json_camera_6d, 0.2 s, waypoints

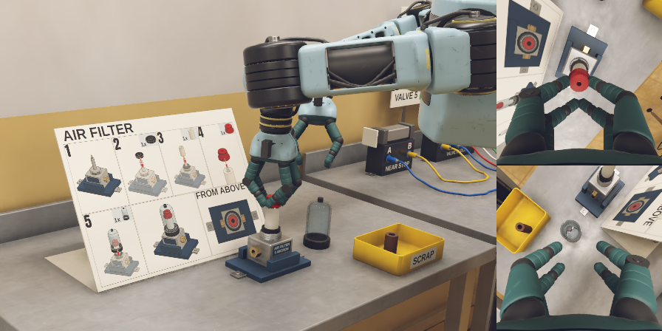R 140 -14 1615, -10 98 -14, -99 -9 9, 47, tips 18 -31 131, 19 32 131, -19 31 131, -19 -31 131. L 41 64 1425, -6 96 27, 92 16 -36, 20, tips 18 18 131, 19 -19 131, -19 -6 127, -19 5 127. Base. Camera 585, 6 -96 -27
{"right": {"position": [0.140, -0.014, 1.615], "rotation": [-0.075, -0.152, -0.986, -0.992, -0.087, 0.089], "gripper": 0.047, "thumb": [0.018, -0.031, 0.131], "index": [0.019, 0.032, 0.131], "middle": [-0.019, 0.031, 0.131], "ring": [-0.019, -0.031, 0.131]}, "left": {"position": [0.041, 0.064, 1.425], "rotation": [0.386, -0.226, 0.894, 0.921, 0.158, -0.357], "gripper": 0.020, "thumb": [0.018, 0.018, 0.131], "index": [0.019, -0.019, 0.131], "middle": [-0.019, -0.006, 0.127], "ring": [-0.019, 0.005, 0.127]}, "base": [0.000, 0.000, 0.000]}

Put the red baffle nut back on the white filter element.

{"right": {"position": [0.140, -0.014, 1.616], "rotation": [-0.074, -0.152, -0.986, -0.992, -0.088, 0.089], "gripper": 0.047, "thumb": [0.018, -0.031, 0.131], "index": [0.019, 0.032, 0.131], "middle": [-0.019, 0.032, 0.131], "ring": [-0.019, -0.031, 0.131]}, "left": {"position": [0.032, 0.062, 1.433], "rotation": [0.895, -0.068, 0.441, 0.442, 0.266, -0.857], "gripper": 0.006, "thumb": [0.018, 0.004, 0.126], "index": [0.020, 0.005, 0.120], "middle": [-0.019, 0.003, 0.122], "ring": [-0.019, -0.004, 0.122]}, "base": [0.000, 0.000, 0.000]}
